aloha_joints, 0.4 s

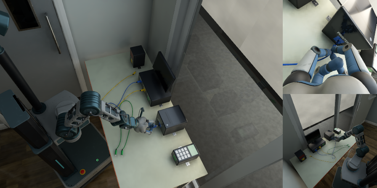R joints 110 -74 29 125 -9 -16 79, 431 -407 846, 63 -28 -72, -40 -91 0, 1, tips 0 -7 155, 19 0 157, 0 13 154, 24 0 98. Torso joints 550. Base. Camera -66 -757 2124, 41 38 -83, 74 -67 5
[1.921, -1.289, 0.501, 2.178, -0.156, -0.287, 1.371, 0.00, 0.000, -0.007, 0.155, 0.019, 0.000, 0.157, 0.000, 0.013, 0.154, 0.024, 0.000, 0.098, 0.550, 0.000, 0.000, 0.000]

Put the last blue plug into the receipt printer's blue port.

[1.909, -1.279, 0.509, 2.161, -0.154, -0.279, 1.375, 0.00, 0.000, -0.001, 0.152, 0.018, 0.000, 0.156, 0.000, 0.005, 0.150, 0.023, 0.000, 0.098, 0.550, 0.000, 0.000, 0.000]
